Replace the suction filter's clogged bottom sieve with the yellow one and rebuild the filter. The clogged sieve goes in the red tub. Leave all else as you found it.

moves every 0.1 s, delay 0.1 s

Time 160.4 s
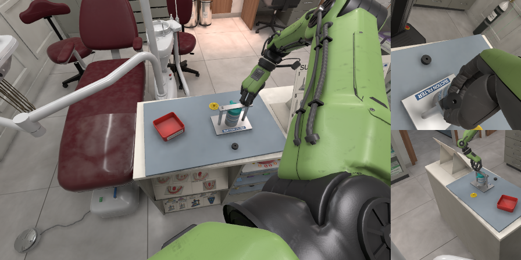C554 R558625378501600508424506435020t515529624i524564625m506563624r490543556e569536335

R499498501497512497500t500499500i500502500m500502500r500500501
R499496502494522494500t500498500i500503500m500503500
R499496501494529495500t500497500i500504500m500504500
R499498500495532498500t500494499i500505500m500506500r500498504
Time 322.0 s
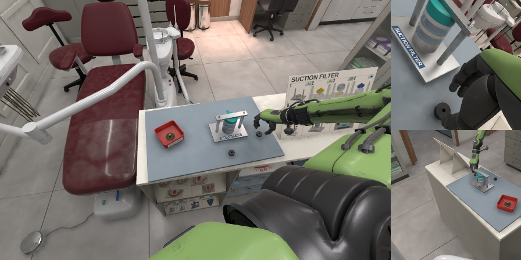C554 R580661368501600503436498576036t515521625i524572625m506572625r490540566e607558305

hold
hold
hold
hold
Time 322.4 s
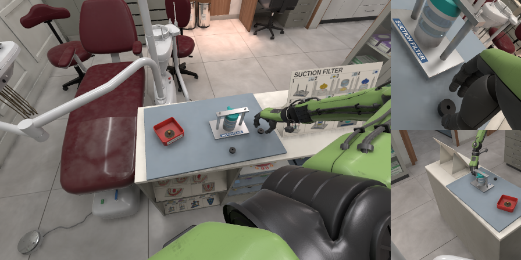C554 R580660369500600502435498576036t515521625i524572625m506572625r490540566e606557305

hold
R500501500
R500506500e500506500
R500512500e500512500
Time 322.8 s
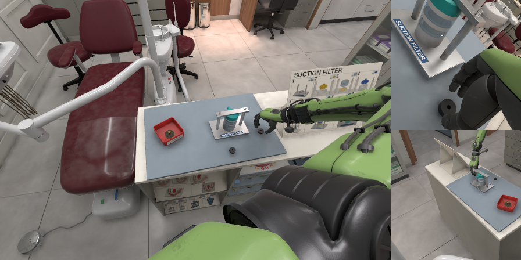C554 R580660369500600502435498576036t515521625i524572625m506572625r490540566e606557305

R500514500e500514500
R500510501e500510500
hold
hold
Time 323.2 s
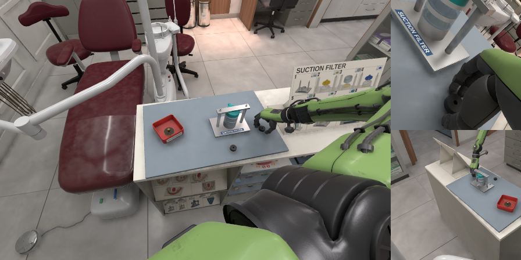C554 R580660369500600502435498576037t515521625i524572625m506572625r490540566e606557306

hold
R499500499
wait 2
Rt500503500i500498500m500499500
Rt500506500i500495500m500495500
Ri500495500
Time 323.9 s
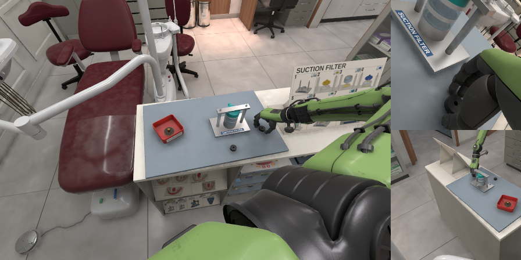C554 R580660369500600502435498576034t515522625i524571625m506572625r490540566e606557306

Rt500505500i500495500m500495500
Rt500501500i500499500m500499500
Rt501515496i499492498m500493498r500500499
Rt503531488i498485495m499486494r500500497
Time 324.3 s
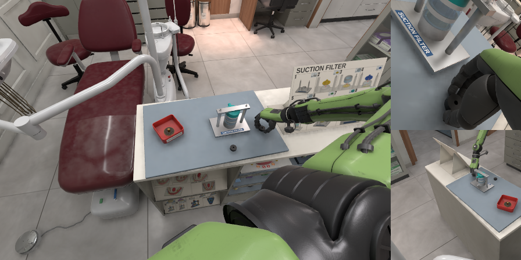C554 R580660369500600502435498576023t516528624i524566625m506567625r490540566e606557306

Rt502527490i498487496m499487495
Ri498487496m499487494r500500497
Rt501523491r500500497
Rt501521492i498488496m500488495
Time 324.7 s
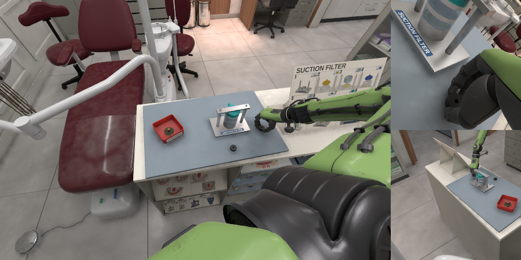C554 R580660369500600502435498576019t516531624i524564625m505566625r490540562e606557306

Rt501520493i498489497m501489496r500500497
Rt500519494i498490497m501490497r500501497
Rt500518494
R500496500t500517494i499490497m500490496r500501497e500497500
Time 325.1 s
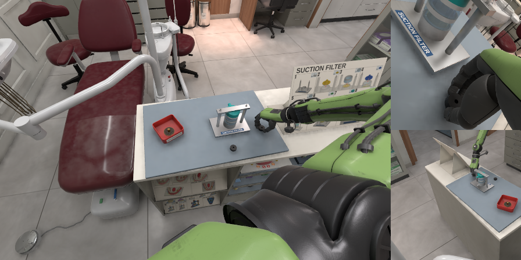C554 R580660369500600502435498576020t516531624i523565625m506566625r490541559e606557306

R500489500t500516494i499491497m500491496r500501498e500489500
R500481499t500515495i499492497e500482500
R500476499t500516495r500501499e499478501
R500474499t501520493i498491497m500490496e499477501
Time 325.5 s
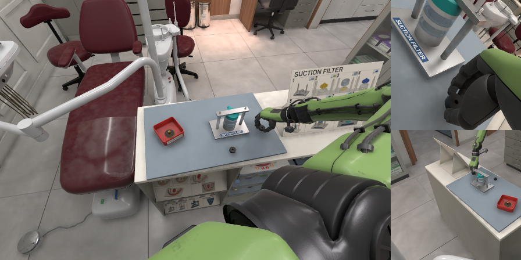C554 R580660369500600502435498576020t515530624i524564625m506565624r490542556e606558306

R500476499t502524491i498489496m499489495e500478501
R500481498t502526490i498488496m499488495e501481499
R500490498t502527490i498487496m500487495e501489499
Rt502527489m500486494
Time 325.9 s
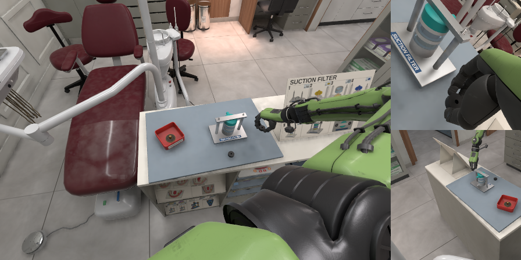C554 R580660369500600502435498576019t516531623i524564624m505565624r490543556e606557305

Rm500487495
Rt502525490i498488496
R499499501t501522492m500488495
Rt501521492i498489496
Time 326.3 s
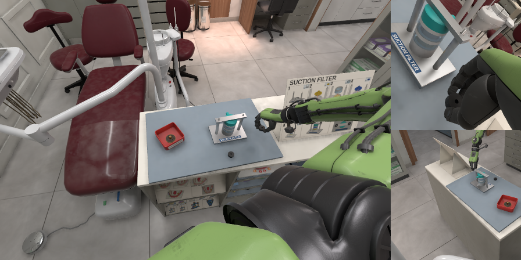C554 R580660369500600502435499576019t516531623i524564625m505565625r490543556e606557305

R497495502500496500500t501520493i498490497m501489496
R494490505500491500500t501519493
R491486508501487500500t500519494m500490496
R490483509501484499500t500518494i498490497
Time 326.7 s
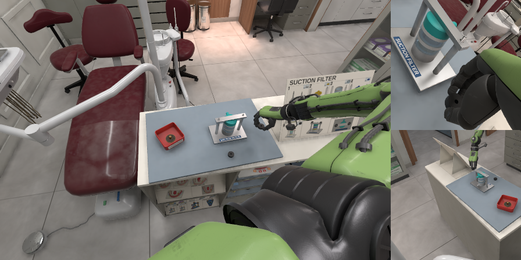C554 R577656371500600503426498568019t516531624i524564625m506566625r490543556e604554308

R489481508501483499500i498491497
R488480507500482500500
R488479507500482500500
R488479507501483500500t501520493i499490497
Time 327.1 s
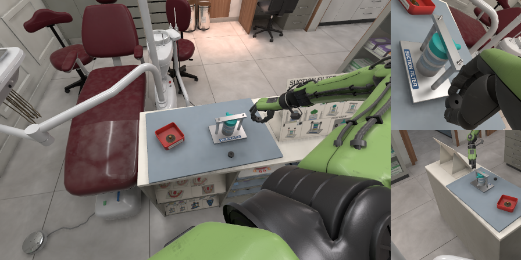C554 R573649374500600503413498549019t515530624i523564625m505565625r490543556e601550313

R488479506501483500500
R488478504500483500500
R488477504500483500500
R488477503500483500500
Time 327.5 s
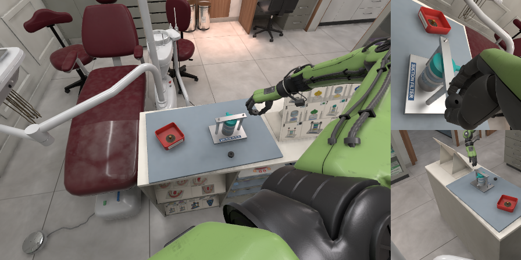C554 R568640377499600504403498524019t515531624i524564625m505565625r490543556e595544319

R487477502500482500500
R487476502500482500500
R487476501499483501500
R488476500499483501500
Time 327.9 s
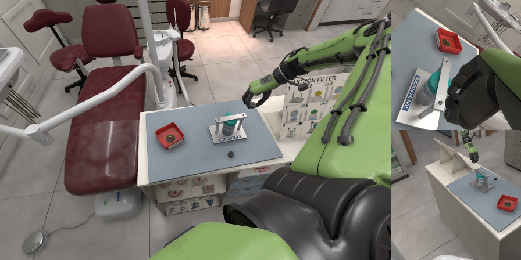C554 R562628378497600503400497494019t515531624i524564625m505565625r490543556e587537325

R489478500499484501500
R490481500499487501500
R493487499499492501500
hold
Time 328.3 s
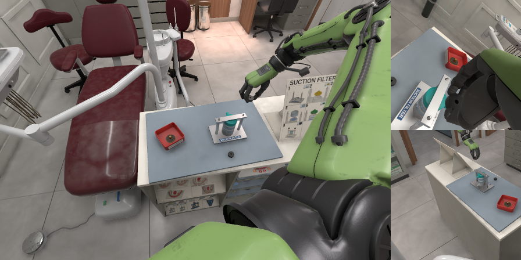C554 R558620378496600502403496475019t515531624i524564625m505565625r490543556e582533327

R500499500500499500500
hold
hold
R499503499
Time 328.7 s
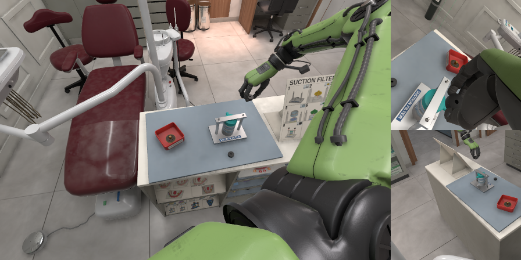C554 R558620378496600502404496474019t515531624i524564625m505565625r490543556e582533328

R500510499e500509500
R500518500e500518500
R500524501e500523500
R500527501e500523500
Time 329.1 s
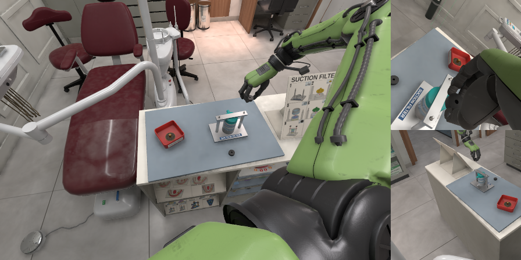C554 R558620378496600502404497474019t515531624i524564625m505565625r490543556e582533328

R500525501e500522500
R499522501e500522500
R499520501e500521500
R500515500e500519500
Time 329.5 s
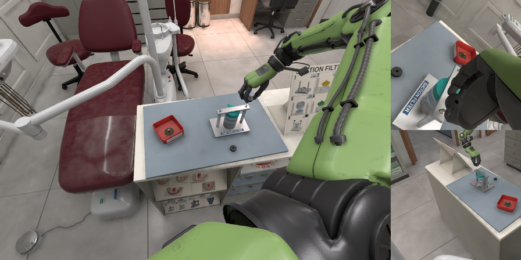C554 R558621378496600502403497474019t515531624i524564625m505565625r490543556e582532328

R500507501e500510500
hold
Ri498489496m501489495
hold
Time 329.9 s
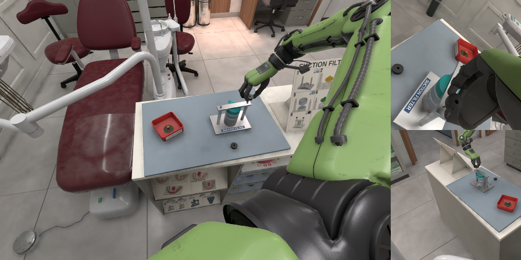C554 R558620378496600502404496474019t515531624i524564625m505565625r490543556e582533328

hold
R500501499
R499501499t502522493
hold
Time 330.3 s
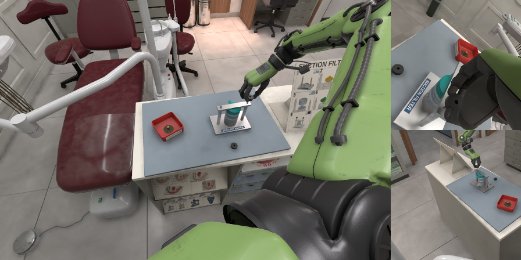C554 R557620378496600502404496474019t515530624i524563624m507565624r490543556e582533328

hold
hold
R499500500
R498499500
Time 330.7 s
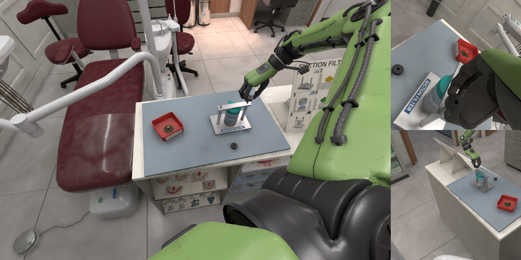C554 R557620378496600502404496474019t515530624i524563624m507565624r490543556e582533328

hold
Rt502521493i498490497m499490496
hold
hold
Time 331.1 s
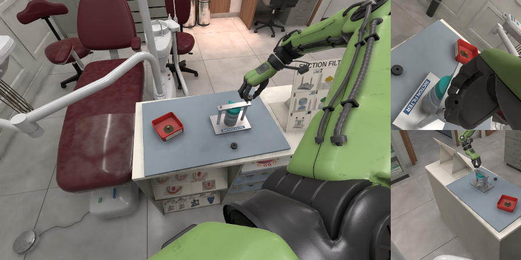C554 R557620378496600502404496474019t515530624i524563624m506565624r490543556e582533328

R500502500
R500506500e500506500
R500510500e500511500
R500508500e500509500
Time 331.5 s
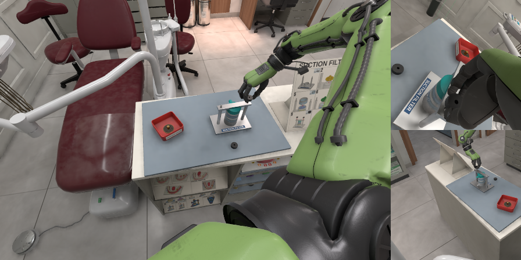C554 R557620378496600502404496474019t516530624i524563624m506565624r490543556e582533328

hold
hold
hold
hold
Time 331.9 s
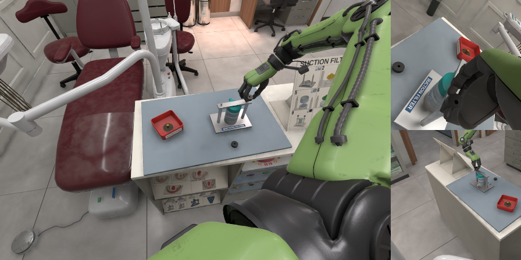C554 R557620378496600502404496474019t516530624i524563624m506565624r490543556e582533328

R500501500
R500502500e500503500
R499503500e500504500
R499502500
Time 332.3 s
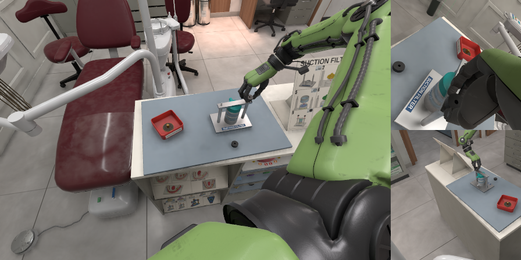C554 R557620378496600502404496474019t516530624i524563624m506565624r490543556e582533328

hold
Rt501520493i498491497m501491497
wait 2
Rt500510497i499495499m500495498
Rt500501500i500499500m499500500
Rt500499500i500501500m499501500
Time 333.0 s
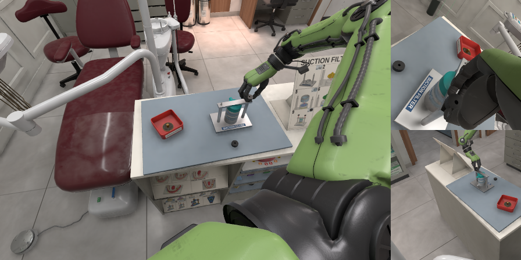C554 R557620378496600502404496474021t516528624i524563625m506566625r490543556e581533328

Rt500498500i500503500m500503500
Rt500497500i500504500m500504500
Rt500494500i500507500m500506500r500499502
R500500500t500494500m500504500r500499505
Rt500496500r500499505
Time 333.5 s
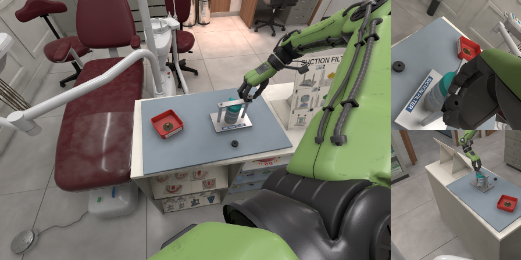C554 R557620378496600502404496474031t515524624i524569625m506571625r490542557e582533328

Rr500499506
Rr500499505
Ri500501501r500499504
Rm501500501
